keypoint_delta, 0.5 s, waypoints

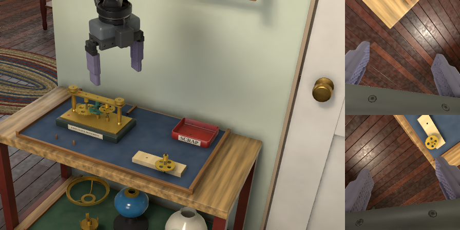R -97 395 870, 1 99 12, 78 -8 61, 94. L -504 462 1103, 14 99 -8, 23 -11 -97, 94. Base. Camera 723, 3 50 87, 100 -6 0

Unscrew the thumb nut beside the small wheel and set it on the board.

R490510499524496549485504456
